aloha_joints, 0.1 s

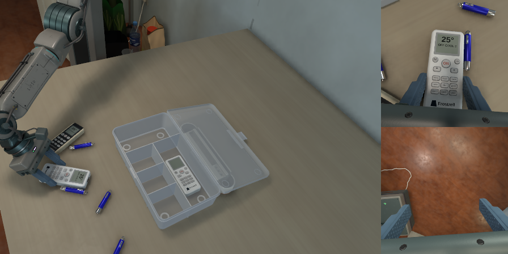R joints -43 121 71 133 -59 -19, 527 -710 1084, 0 0 -100, 0 -100 0, 110. L joints 44 -1 34 -34 -84 -76, 703 339 771, -7 54 -84, 99 14 0, 56. Torso joints 827. Camera 1099 731 1566, -67 -6 -74, -25 96 14
[0.765, -0.017, 0.586, -0.587, -1.466, -1.323, 0.51, -0.751, 2.118, 1.232, 2.324, -1.026, -0.337, 1.00, 0.827]

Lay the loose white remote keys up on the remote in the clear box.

[0.737, -0.013, 0.680, -0.583, -1.517, -1.366, 0.38, -0.749, 2.117, 1.234, 2.322, -1.026, -0.337, 1.00, 0.827]
